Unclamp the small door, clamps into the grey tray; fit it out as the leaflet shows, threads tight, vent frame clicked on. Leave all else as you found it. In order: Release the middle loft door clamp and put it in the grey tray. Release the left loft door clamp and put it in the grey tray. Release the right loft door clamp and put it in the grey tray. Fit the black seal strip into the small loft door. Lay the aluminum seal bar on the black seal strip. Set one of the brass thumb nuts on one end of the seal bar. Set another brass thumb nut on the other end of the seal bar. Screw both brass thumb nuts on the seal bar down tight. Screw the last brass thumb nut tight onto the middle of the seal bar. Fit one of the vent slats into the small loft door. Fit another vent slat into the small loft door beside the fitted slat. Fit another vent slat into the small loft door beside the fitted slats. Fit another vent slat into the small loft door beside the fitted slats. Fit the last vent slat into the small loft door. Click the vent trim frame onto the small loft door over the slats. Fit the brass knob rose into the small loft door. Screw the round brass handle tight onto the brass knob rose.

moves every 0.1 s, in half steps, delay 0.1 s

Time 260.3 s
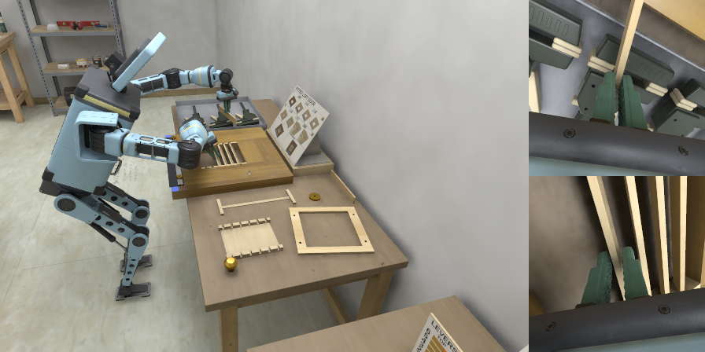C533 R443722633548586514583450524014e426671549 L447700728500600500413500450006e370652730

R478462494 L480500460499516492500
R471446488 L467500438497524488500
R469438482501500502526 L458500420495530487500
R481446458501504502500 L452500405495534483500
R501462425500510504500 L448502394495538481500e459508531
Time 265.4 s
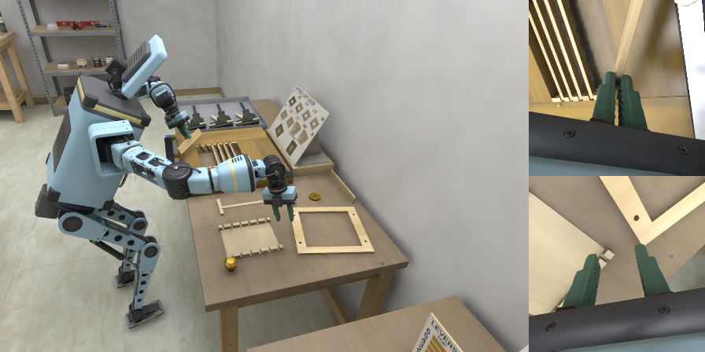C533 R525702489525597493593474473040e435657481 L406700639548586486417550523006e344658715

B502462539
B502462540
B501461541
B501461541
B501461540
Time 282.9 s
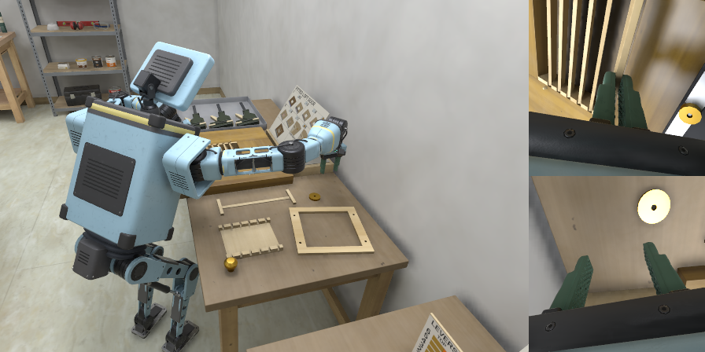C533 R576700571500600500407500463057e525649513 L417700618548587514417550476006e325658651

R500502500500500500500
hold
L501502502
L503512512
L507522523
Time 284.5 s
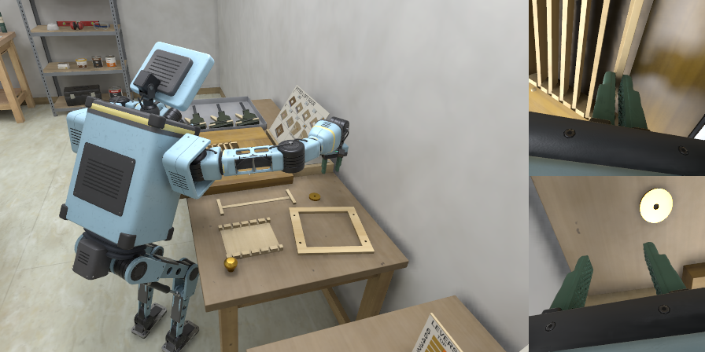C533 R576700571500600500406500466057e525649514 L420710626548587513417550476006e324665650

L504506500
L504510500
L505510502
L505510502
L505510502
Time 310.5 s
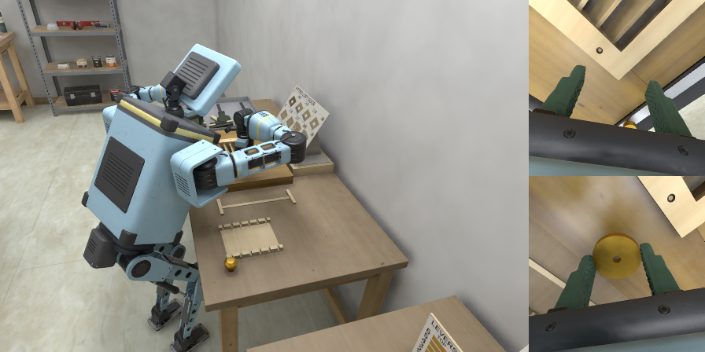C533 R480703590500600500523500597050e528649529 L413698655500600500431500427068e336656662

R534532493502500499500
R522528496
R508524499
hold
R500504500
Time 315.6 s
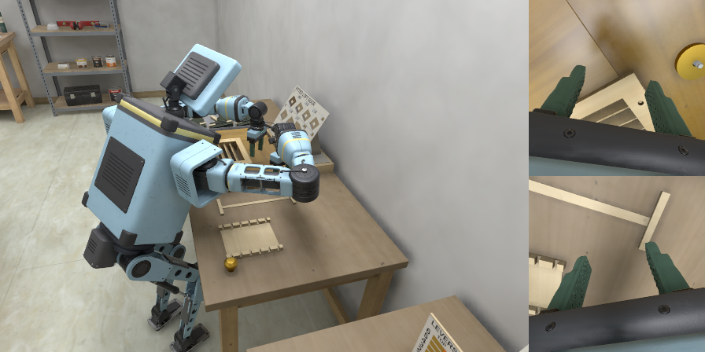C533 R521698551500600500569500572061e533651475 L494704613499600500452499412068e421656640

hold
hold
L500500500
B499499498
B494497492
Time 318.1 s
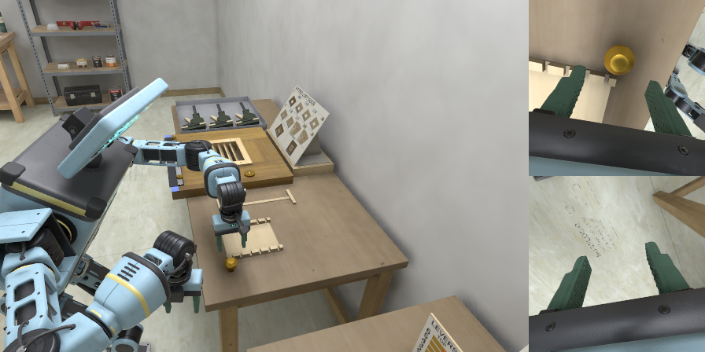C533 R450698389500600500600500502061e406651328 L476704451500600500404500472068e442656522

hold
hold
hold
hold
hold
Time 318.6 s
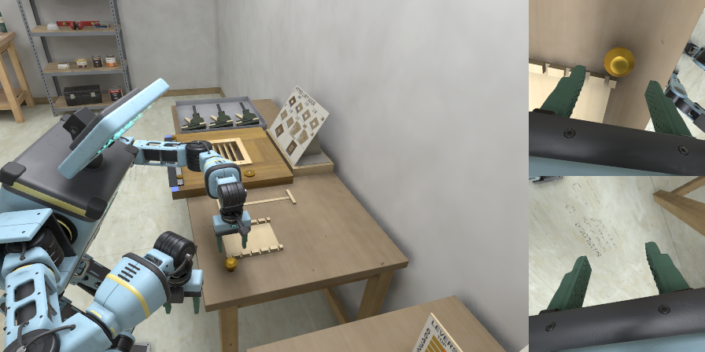C533 R450698389500600500600500502061e406651327 L476704452500600500404500472068e442656521

hold
L496522501
L495546504
L496562506
L495568504
L494562502
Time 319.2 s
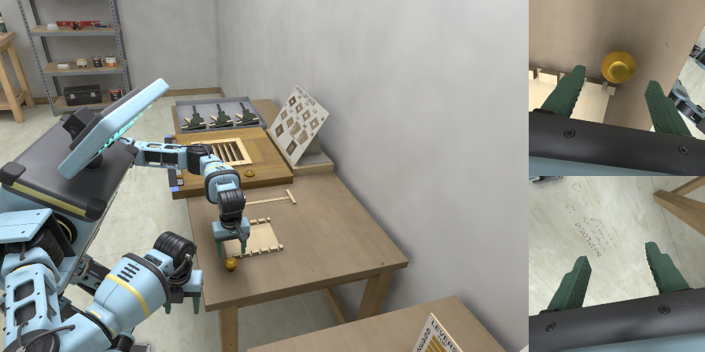C533 R450698389500600500600500502061e406651327 L475712452500600500404500472068e442661522

L496550501
L501540502
L500534500
L500520500e500500500
Le502494499
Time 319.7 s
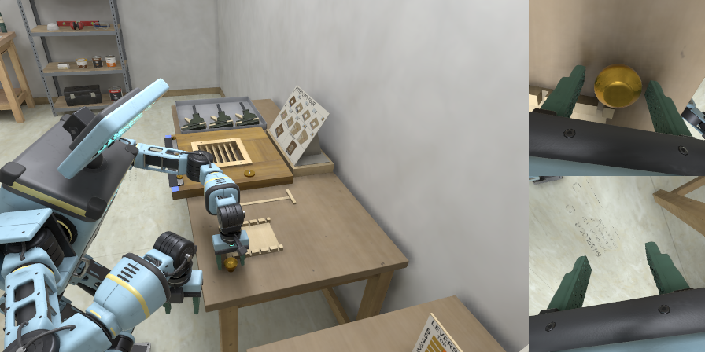C533 R450698389500600500600500502061e406651327 L475726452500600500404499472068e442669523

hold
L500500500500500500460
L500500500500500500460
L500500500500500500460
L500500500500500500460
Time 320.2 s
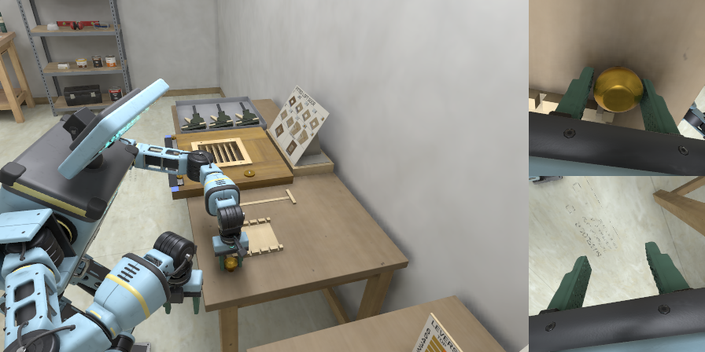C533 R450698389500600500600500502061e406651327 L475727453500600500404500472047e442668523

L500500500500500500490
L500500500500500500490
L500500500500500500490
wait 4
L499478498
L499456498
L500434500
L500422506500498500500
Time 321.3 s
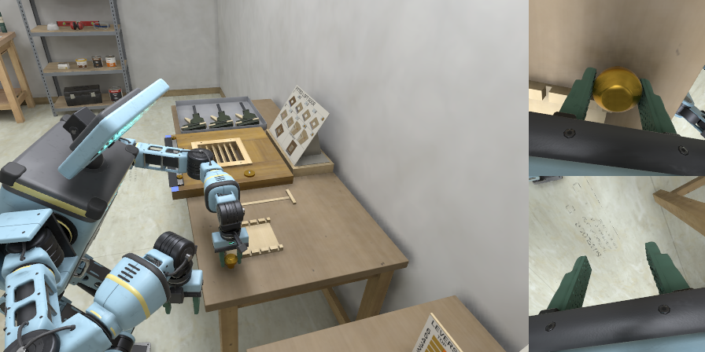C533 R450698389500600500600500502061e406651327 L475720452500600500404500472046e442666523

L501422525500482500500
L503434551500462500500
L502460583500438500500e496478577
L504482608501420502500e489490597
L506494620501412502500e480500602
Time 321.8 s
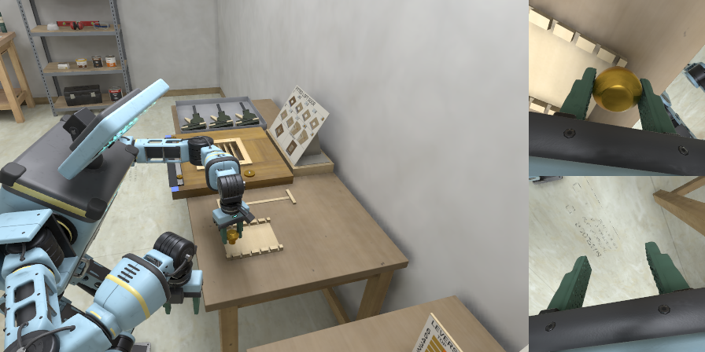C533 R450698389500600500600500502061e406651327 L475704466501600500420501440046e442657533

L506496620501410502500e473502601
L504496621501410502500e469502596
L504496621501410502500e463502592
L506494620500410500500e460500584
L505496618500410500500e453500583
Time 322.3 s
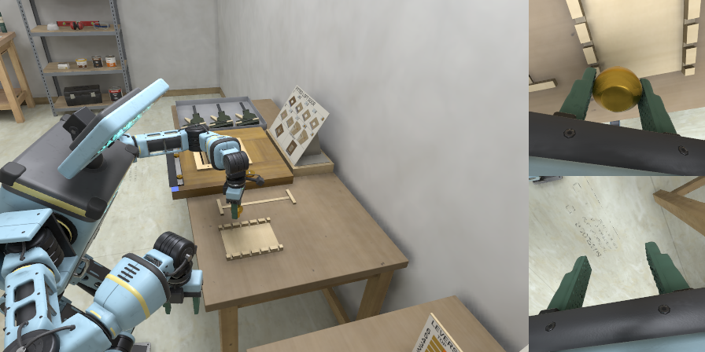C533 R450698389500600500600500502061e406651327 L477703499500600500493500400046e434658560

L504496619500410500500e452500575
L504492619500410500500e453498566
L506496620501410502500e451498560
L506496620500410500500e452500553
L505494618500410500500e451498549
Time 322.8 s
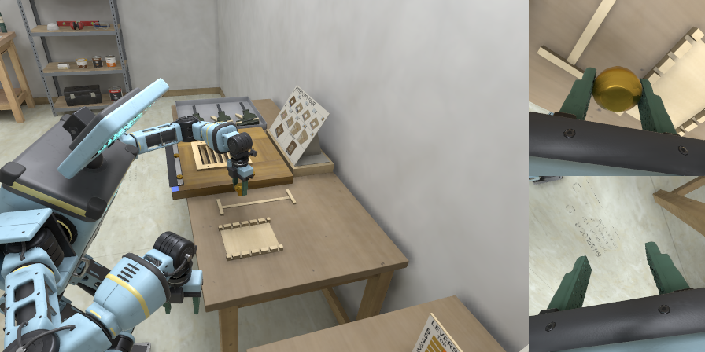C533 R450698389500600500600500502061e406651327 L479702532500600500571500430046e421658580

L504494619500410500500e453496544
L504494621500410500500e460498535
L506494620500410500500e462494530
L505494618500412500500
L505496616501412502500
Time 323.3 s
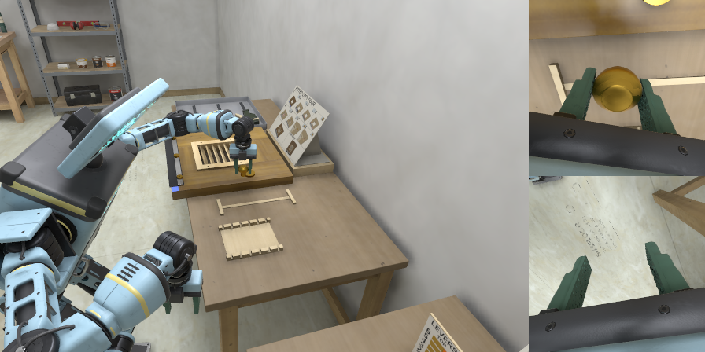C533 R450698389500600500600500502061e406651327 L480701565500600499600500508046e409657591

L505494612500416500500
L504496604500422500500
L503498578502442499500
L502498549502464499500
L502498521502482499500
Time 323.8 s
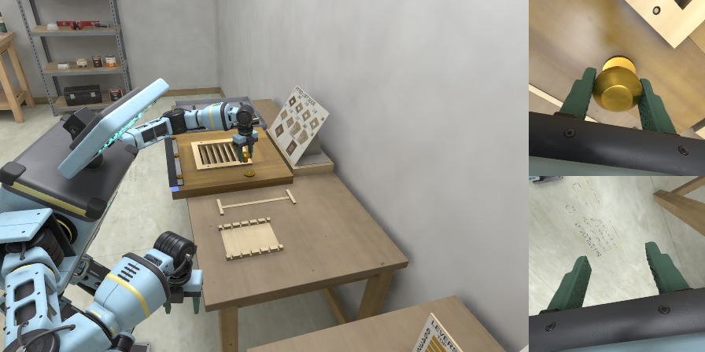C533 R450698389500600500600500502061e406651327 L481700591500600500572500569046e404657595

L500498506
hold
hold
L509510490
L518522480501500502500
L524532473
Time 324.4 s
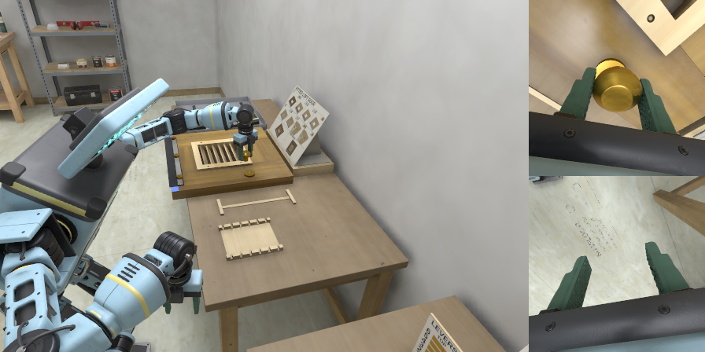C533 R450698389500600500600500502061e406651327 L482700593501600500569500573046e405657594

L524534473
L516532481e515506490
L506524493e507502497
L502512499
hold
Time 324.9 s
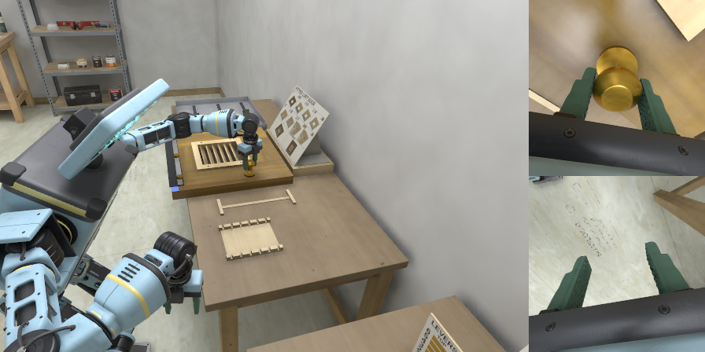C533 R450698389500600500600500502061e406651327 L487709587499600501569500573046e410659591

hold
hold
hold
L497500499498500501500
L497502499
L500506500
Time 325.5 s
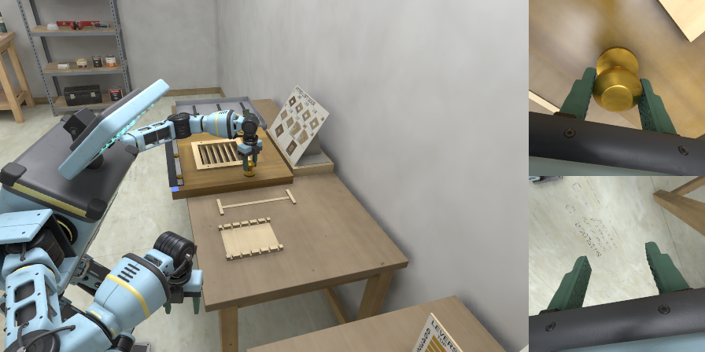C533 R450698389500600500600500502061e406652327 L486710587499600500569501573046e409659591

L500508500
L500508500
L500508500
L500508500
L500508500
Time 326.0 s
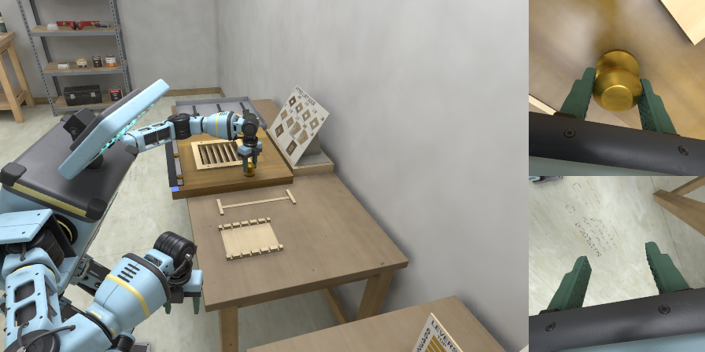C533 R450698389500600500600500502061e406652327 L486712587499600500569501573046e409660591

hold
L500500500
hold
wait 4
L500500500500546500500
L500500500500592500500
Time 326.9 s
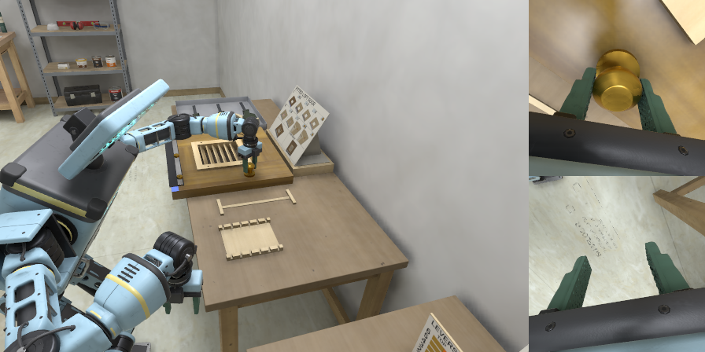C533 R450698389500600500600500502061e406652327 L486712587499600499569501573046e409661591

L500500500500608500500
L500500500502608499500e498496501
L500500500502608499500
L500500500500610500500
L500500500499610498500
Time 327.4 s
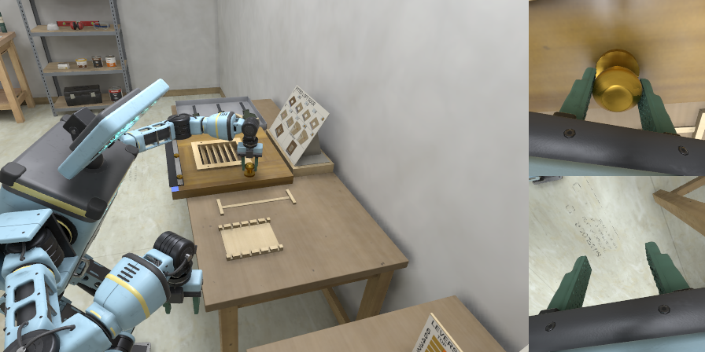C533 R450698389500600500600500502061e406651327 L486712587499600501599501486046e409660591

L500500500499610498500e495496504
L500500500500610500500
L500500500500610500500
L500500500499610498500e495496504
L500500500500608500500
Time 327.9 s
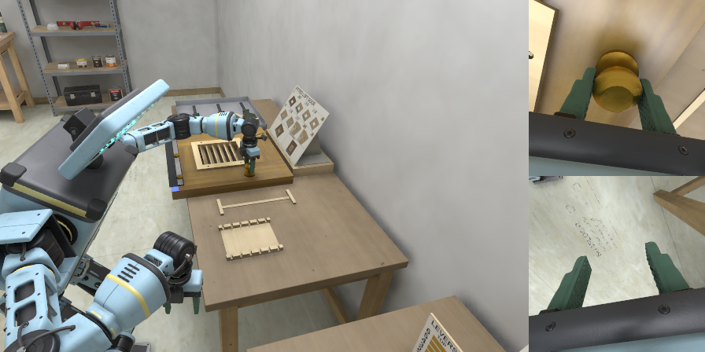C533 R450698389500600500600500502061e406652327 L486712587499600501538502408046e409660591

L500502500500608500500
L500502500500610500500
L500502500500610500500e496498501
L500502500500610500500
L500502500500610500500
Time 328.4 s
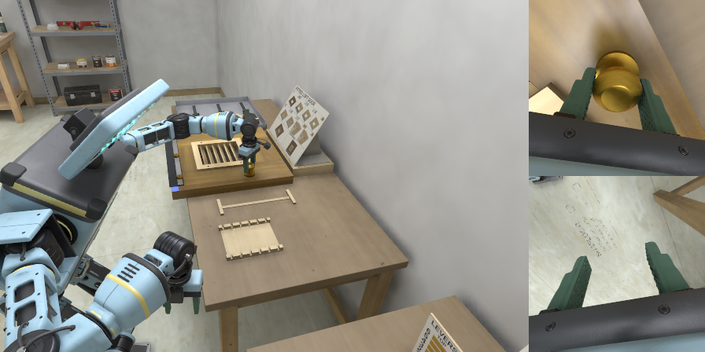C533 R450698389500600500600500502061e406651327 L486712588501600501440501420046e408660592

L500502500500610500500
L500502500500610500500e498498501
L500502500500610500500
L500502500500608500500
L500502500502608499500e498496501
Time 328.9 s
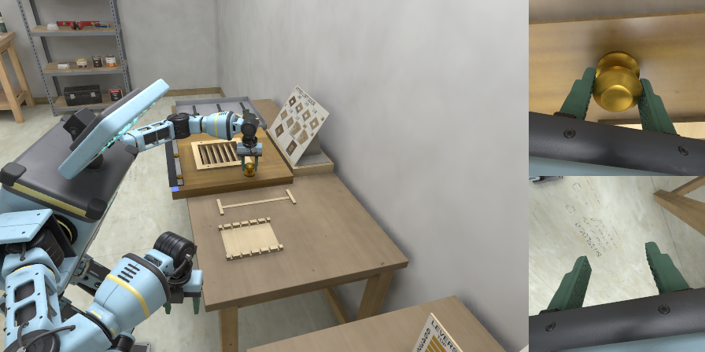C533 R450698389500600500600500502061e406652327 L486712588501600500401500511046e409660592

L500502500502610499500
L500502500500602500500
L500502500500564500500
hold
hold
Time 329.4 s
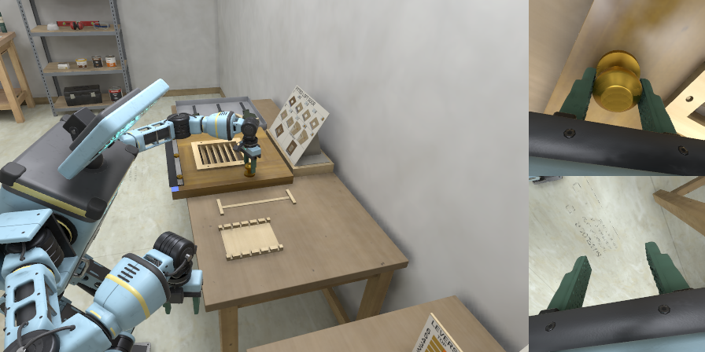C533 R450698389500600500600500502061e406651327 L486712588500600500446500584046e409660591

hold
L498502501500500500520
hold
hold
hold
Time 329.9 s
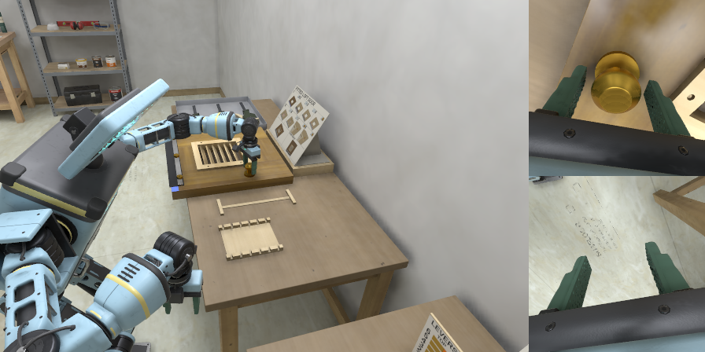C533 R450698389500600500600500502061e406651327 L486713588500600500447500585066e409660592

L500498500500474500500
L499498498500428500500e503494501
L499500498501396502500
L500498500501386502500
L502498499500384500500
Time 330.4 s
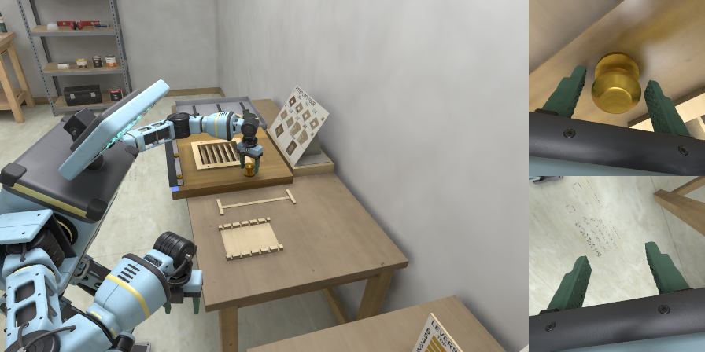C533 R450698389500600500600500502061e406652327 L486712587500600500410500543066e409659592

L500500500500384500500e500496500
L500502500500384500500
L500500500500384500500
L500502500498386501500
L500500500498386501500
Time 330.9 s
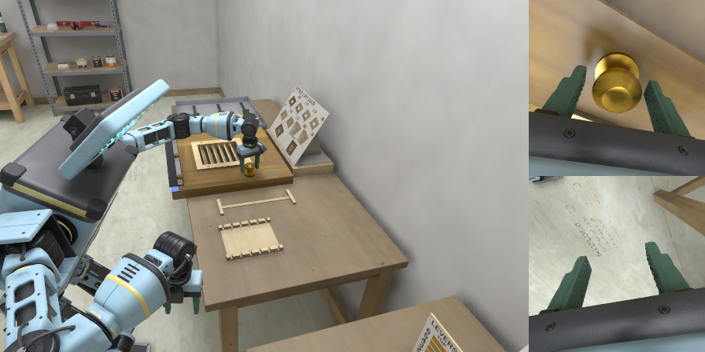C533 R450698389500600500600500502061e406652327 L486712587500600501421500439066e409660591

L500500500500384500500e498496501
L500500500500384500500
L500498500500386500500
L498500501500386500500
L500500500500384500500e500498500
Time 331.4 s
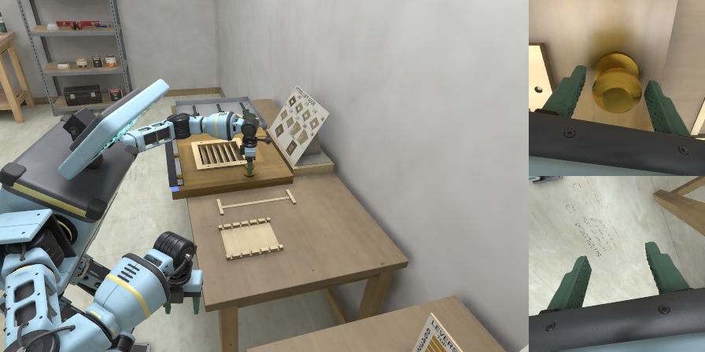C533 R450698389500600500600500502061e406652327 L486712587500600501517501401066e409660591

L500500500498384501500
L500500500498384501500
L500502500500384500500
L500500500500386500500e496500501
L500500500500386500500
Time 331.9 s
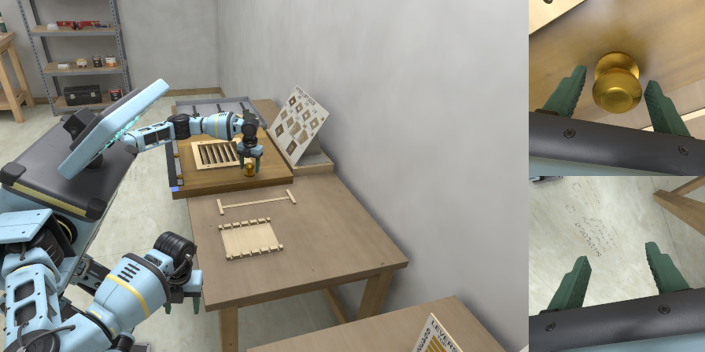C533 R450698389500600500600500502061e406651327 L486712587500600500595500470066e409661591

L500500500500384500500
L500502500500384500500e498498501
L500500500500386500500
L500498500500386500500
L500500500500410500460
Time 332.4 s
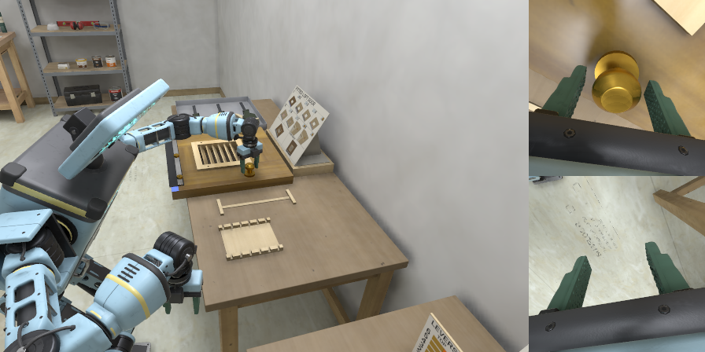C533 R450698389500600500600500502061e406651327 L486712587500600501571500570066e409661591

L500500500500456500460
L500500500500490500460
L500500500500500500460
L500500500500500500490
L500500500500500500490
L500500500500526500490
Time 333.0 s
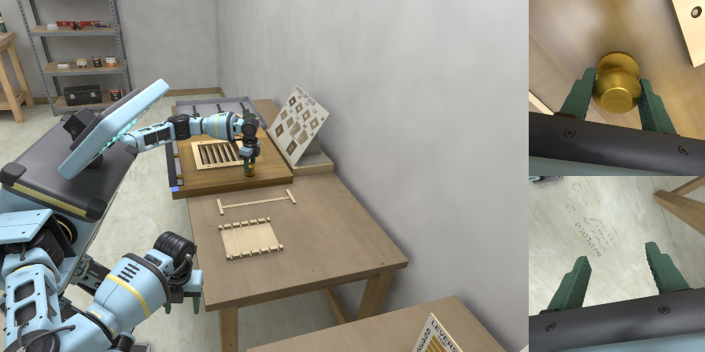C533 R450698389500600500600500502061e406651327 L486712587500600501547500588046e409661591

L500500500500574500500e496492501
L500500500500606500500
L500500500500614500500
L500500500500614500500
L500500500500616500500e498494501
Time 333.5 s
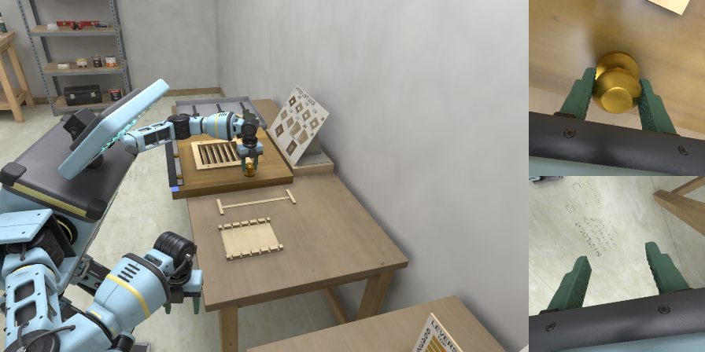C533 R450698389500600500600500502061e406652327 L486712587500600501596500529046e409661591

L499500498500616500500
L499500498500616500500
L499500498500616500500
L499500498500614500500
L499500498500614500500e498494501
